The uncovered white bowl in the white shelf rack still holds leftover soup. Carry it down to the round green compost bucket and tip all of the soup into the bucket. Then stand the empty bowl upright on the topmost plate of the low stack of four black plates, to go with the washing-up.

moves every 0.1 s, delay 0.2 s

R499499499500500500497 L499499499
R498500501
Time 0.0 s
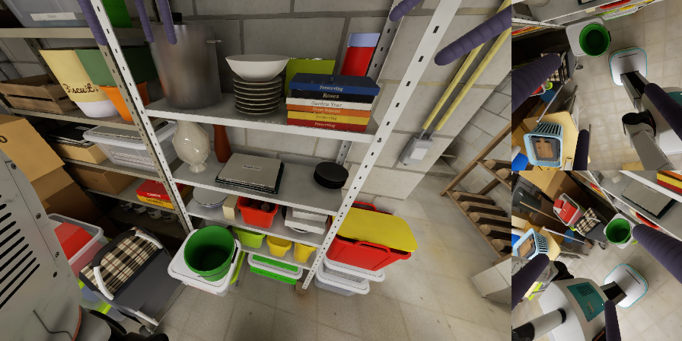C539 R540496318437573525537500593116e623516244 L444504357500600500596500473116e454488271

R496500504501500499492 L499500498
R491501509503501499500
R486503515504502498487
R482505523505502498500
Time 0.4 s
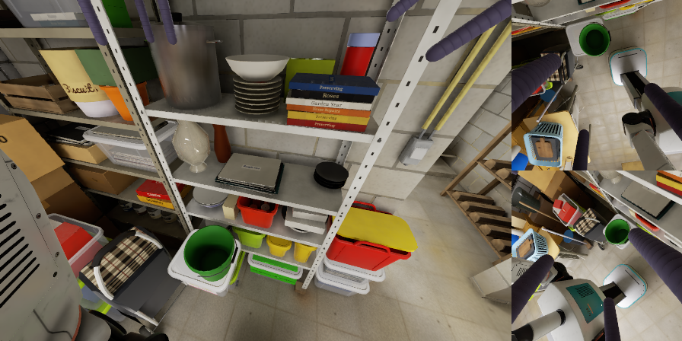C539 R539496320437573526537498593105e622516245 L444504357500600500596500473116e454488271

R477505531507502497486
R474506537509503497500
R471507540509504497486
R471507540509504496500
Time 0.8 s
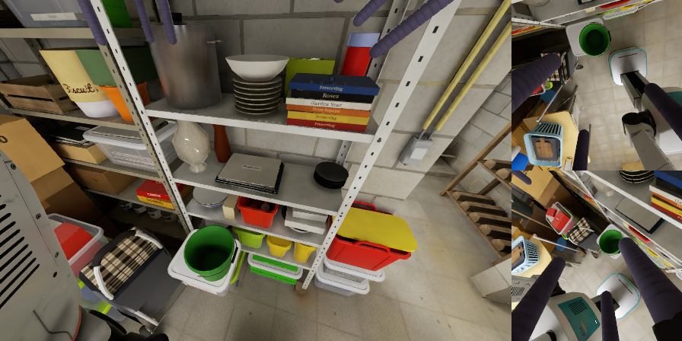C539 R531499331441573535540489591078e618514249 L444504357500600500596500473116e454488271

R471506541509504496492
R471505541510503497500
R471505541510503497500
R472505542510504497500
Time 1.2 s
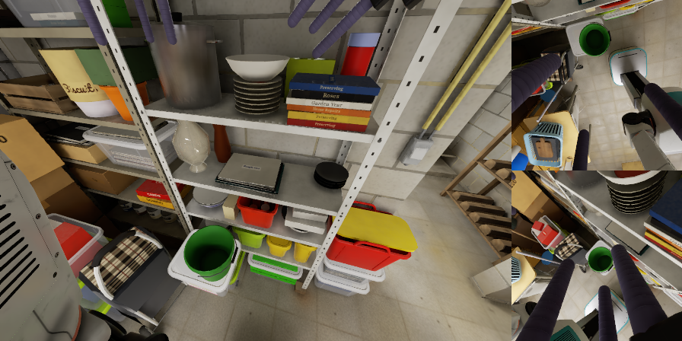C539 R518502350447571547543475587055e609510258 L444504357500600500596500473116e455488271

R473505542509504497500
R474504540509503497500
R475503537509503497500
R478502532508503497500
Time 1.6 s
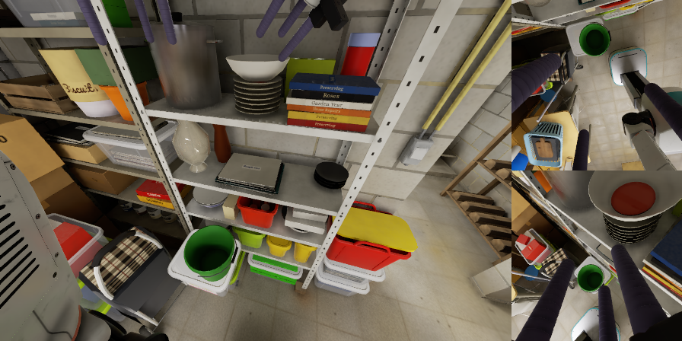C539 R506505368453567558545462581055e597509267 L444504357500600500596500473116e455488271

R483501525506502498500
R489500517505502499500 L501499498
R494500510
R498499504502501500500
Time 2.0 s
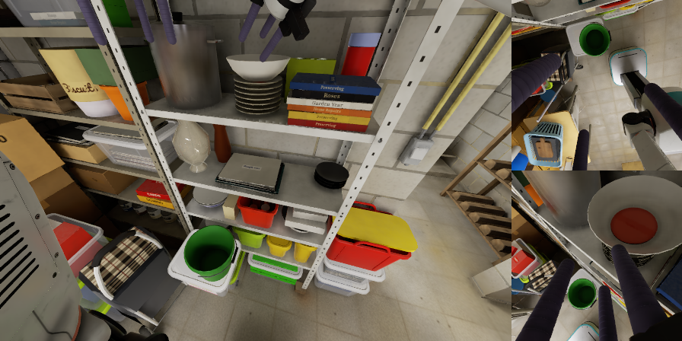C539 R497506382458563565546453575055e585509274 L444504357500600500596500473116e455488271

R500499501
hold
hold
hold
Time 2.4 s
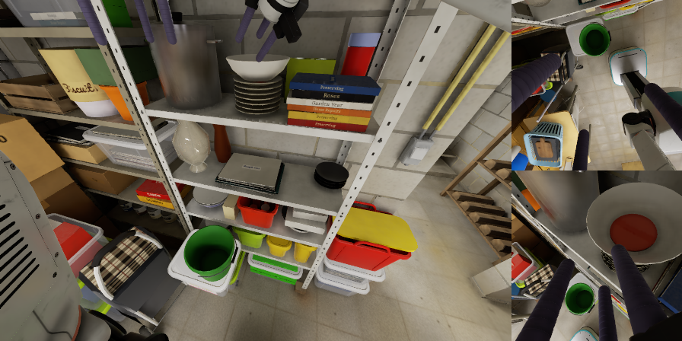C539 R496506384459562567547451573055e582509276 L444504357500600500596500473116e455488271

hold
R501499497
R502498496
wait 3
R499501501
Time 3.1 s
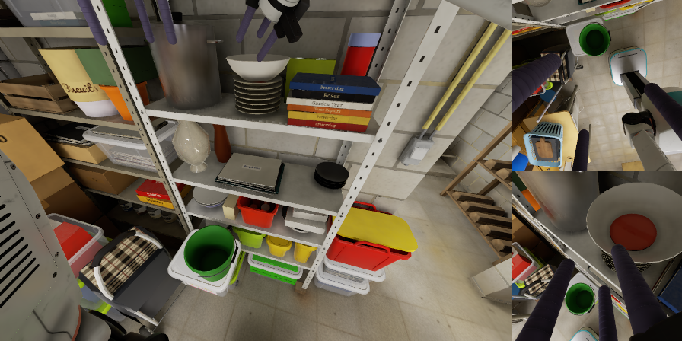C539 R496506384459562567547451573055e583509276 L444504357500600500596500473116e455488271

R497504504
R495508508
R492512513
R488517518
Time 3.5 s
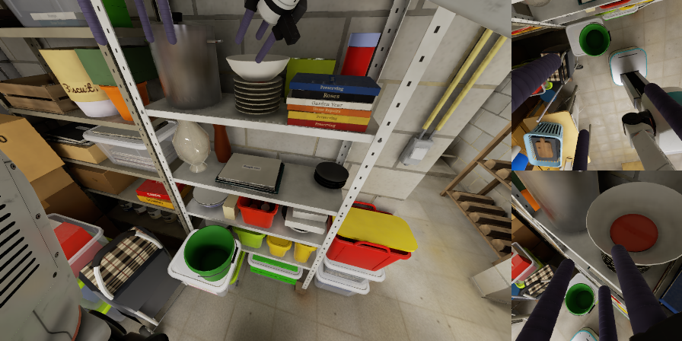C539 R495507386459562567547451573055e582509277 L444504357500600500596500473116e455488271

R487520522
R487519520
R489517517
R491513514
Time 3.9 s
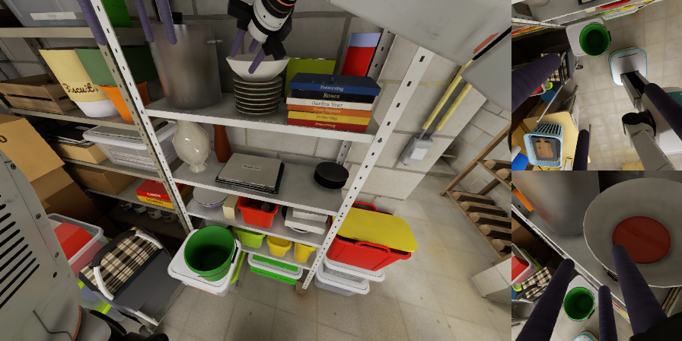C539 R490515395459562567547451574055e577513282 L444504357500600500596500473116e455488271

R493511511
R495507507
R497505504
R500501501
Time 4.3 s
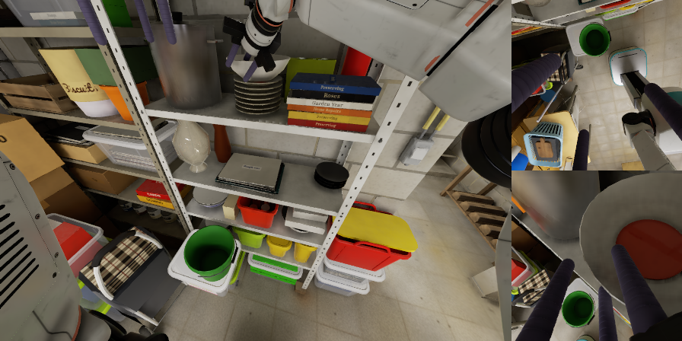C539 R486522401459562567547451574055e572517287 L444504357500600500596500473116e455488271

R501499499
R501499498500500500460
R501499498500500500460
R501499498501500500460
hold
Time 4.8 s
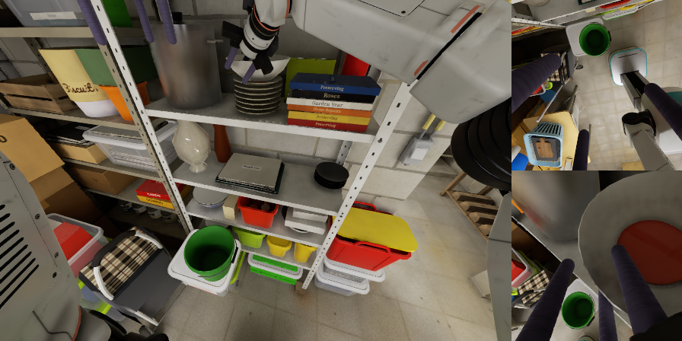C539 R485523402459562567547451574055e570518288 L444504357500600500596500473116e455488271

hold
hold
R501498498500500500460
R501499497500500500483
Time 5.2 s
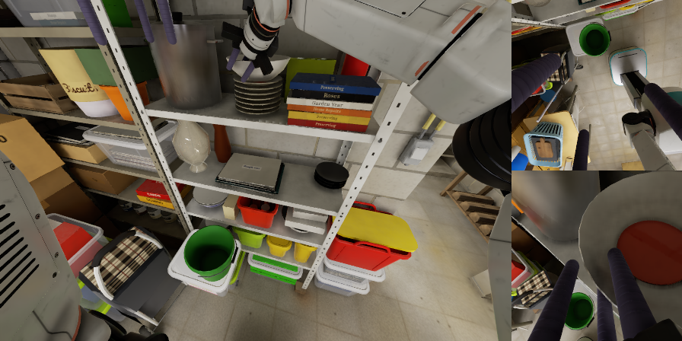C539 R485523402459561568547450573031e570518288 L444504357500600500596500473116e455488271

hold
R501499498
hold
hold
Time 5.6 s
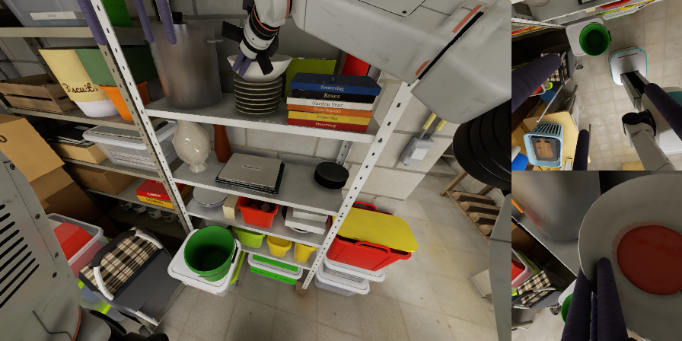C539 R485523402459562567547451573009e570517288 L444504357500600500596500473116e455488271

hold
hold
hold
hold
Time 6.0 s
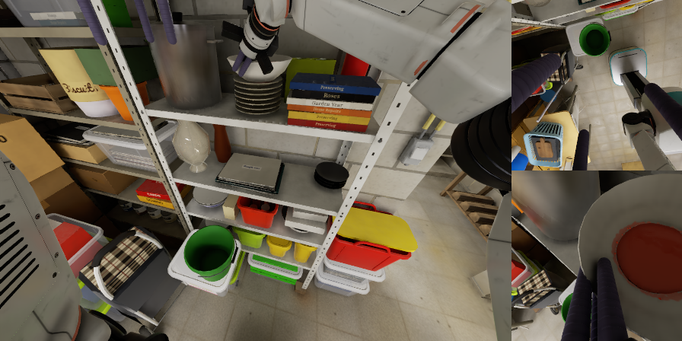C539 R485523402459562567547451574009e570518288 L444504357500600500596500473116e455488271

hold
hold
hold
hold
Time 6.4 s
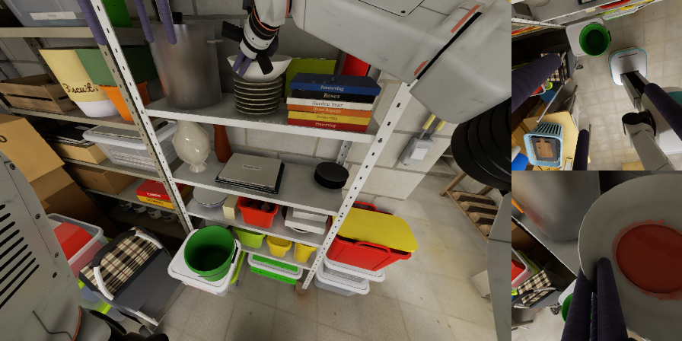C539 R485523402459562567547451574009e570518288 L444504357500600500596500473116e455488271

hold
hold
hold
hold
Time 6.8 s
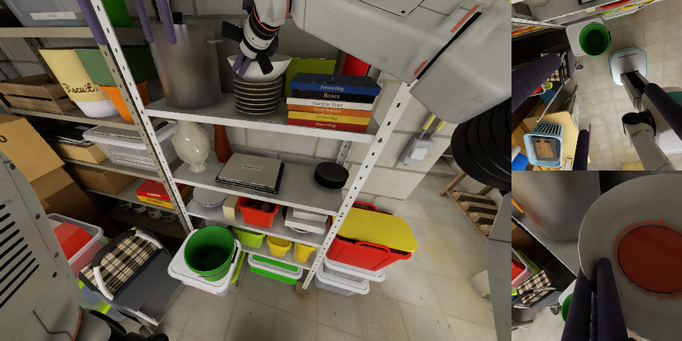C539 R485523402459562567547451574009e570518288 L444504357500600500596500473116e455488271

hold
R501494497
R500489494
R498483487
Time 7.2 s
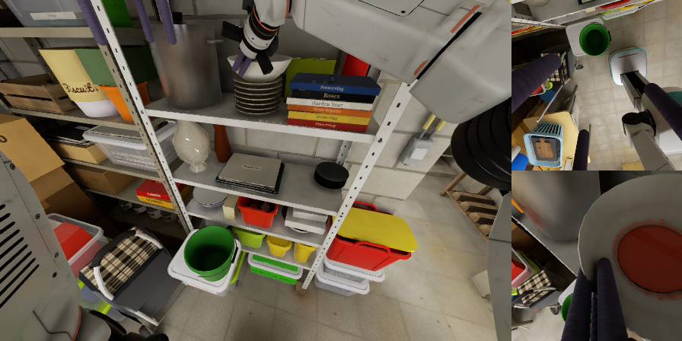C539 R485523402459562567547451574009e570518288 L444504357500600500596500473116e455488271

R496480476
R492483462503500498500e509483482
R490490452503499497500e515481477
R491496446e519482476
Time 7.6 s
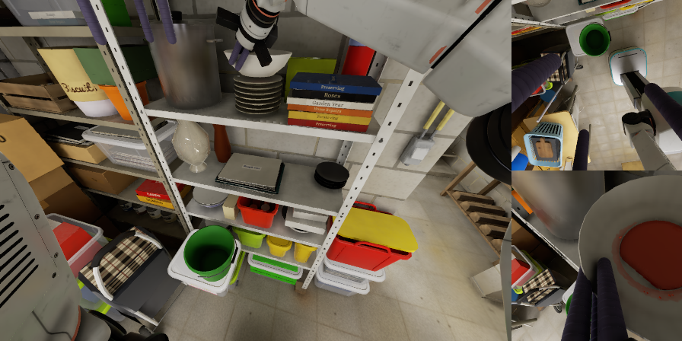C539 R483517395459562567547452574009e570515285 L444504357500600500596500473116e455487270

R493499444 L501499498
R495500445
R497501446501499499500
R497505450501498499500
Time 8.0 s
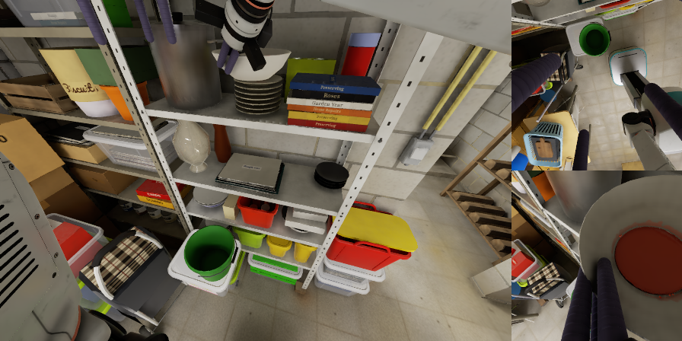C539 R479517373460562568546450573009e579506275 L444504357500600500596500473116e455488271

R497511455501497499500
R495521461501496499500
R493532466501494499500
R491542473501492499500
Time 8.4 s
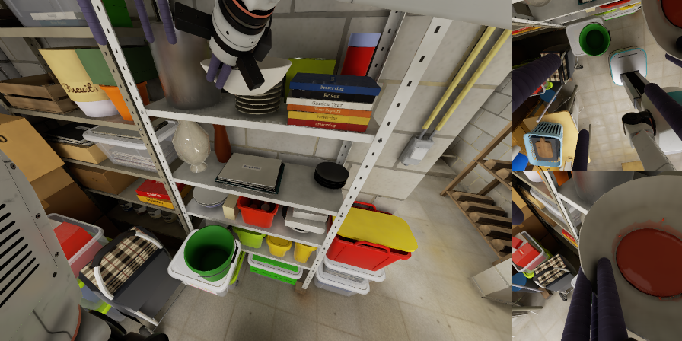C539 R477521353457561566544450574009e588503265 L444504357500600500596500473116e455488271

R490548479501492499500e512510507
R490551484501492499500e509511510
R490551487501491499500e507513514
R490552489501491499500e504515517
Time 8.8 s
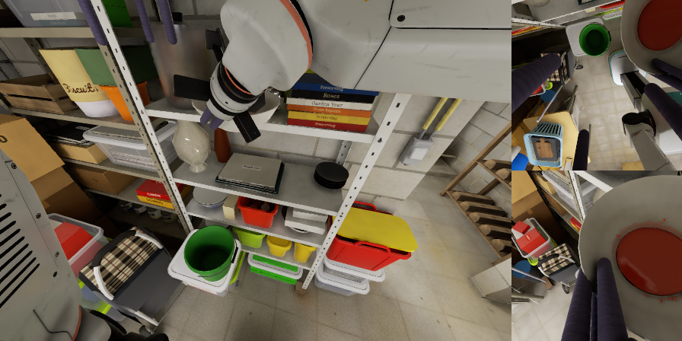C539 R472541342450561561535450579009e594506266 L444504357500600500596500473116e455488271

R490552492502491499500e501516518
R490552494502491499500e499517520
R490551494501491499500e497518521
R489552494501492499500e494518522
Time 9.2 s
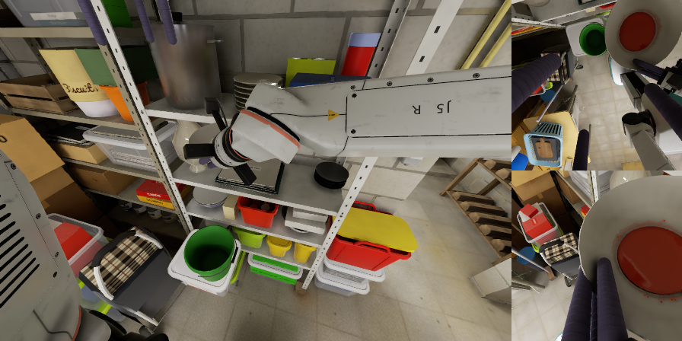C539 R467565339442562554524450583009e597513273 L444504357500600500596500473116e455488271

R488552494502493499500e491519523
R486551493502493499500e489522525
R485550492502493499500e488526526
R484549492502494500500e486530527
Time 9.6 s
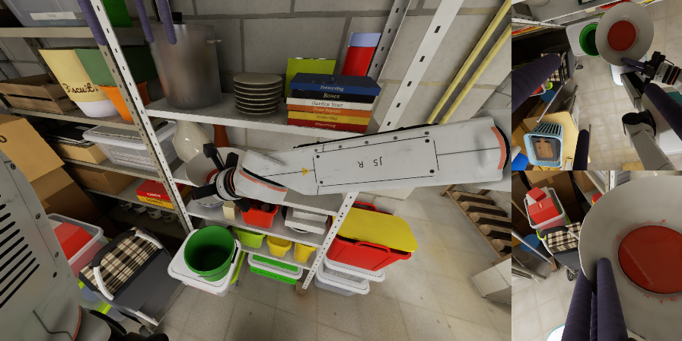C539 R462589337436562546513450586009e595522283 L444504357500600500596500473116e455488271

R482548491502495500500
R478546489502497499500
R474544486502498499500
R472543484
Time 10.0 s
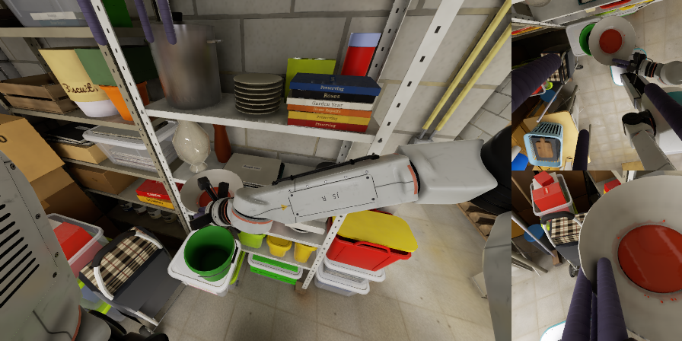C539 R453612333432562540505450586009e588535295 L444504357500600500596500473116e455488271

R473542483501501500500
R477543483
R482545483502501500500
R487547484
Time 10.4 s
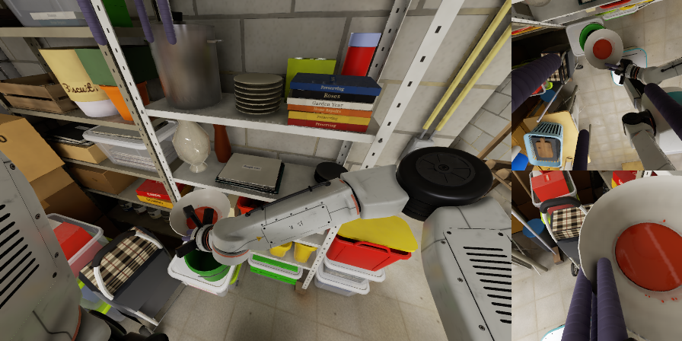C539 R441632326433563539504450587009e576551305 L444504357500600500596500473116e455488271

R491546485
R495540488
R497532489
R499521492
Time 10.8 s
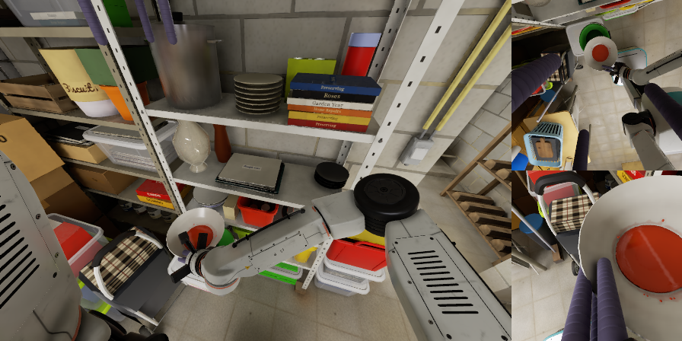C539 R435653320433562539505450587009e567570310 L444504357500600500596500473116e455488271

R500511495
R501504498
hold
hold
